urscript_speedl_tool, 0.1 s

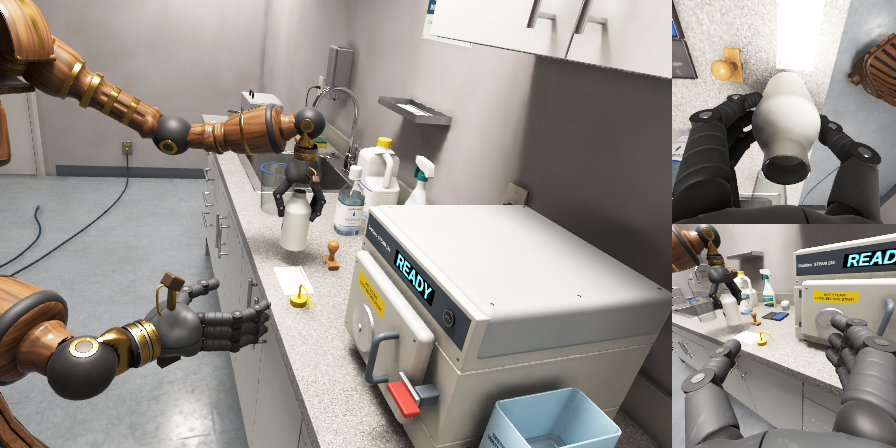R -102 440 623, 64 2 77, 77 0 -64, 104, tips 0 -61 145, 23 60 146, 0 60 147, -23 59 147. L -31 480 1111, -1 100 0, -95 -1 -31, 64, tips 0 43 144, 23 -32 147, 0 -39 147, -23 -31 147. Camera 626, 6 41 91, 99 -14 0

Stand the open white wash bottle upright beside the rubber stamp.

speedl(in_tool([-0.001, 0.003, 0.007, 0.00, 0.00, 0.00]), a=5) # right
rq_move(45) # right
set_thumb([0.000, 0.000, 0.000]) # right
set_index([0.000, 0.000, 0.000]) # right
set_middle([0.000, 0.000, 0.000]) # right
set_ring([0.000, 0.000, 0.000]) # right
speedl(in_tool([-0.114, -0.106, 0.064, 0.03, 0.00, -0.61]), a=5) # left
rq_move(156) # left
set_thumb([0.000, 0.000, 0.000]) # left
set_index([0.000, 0.000, 0.000]) # left
set_middle([0.000, 0.000, 0.000]) # left
set_ring([0.000, 0.000, 0.000]) # left
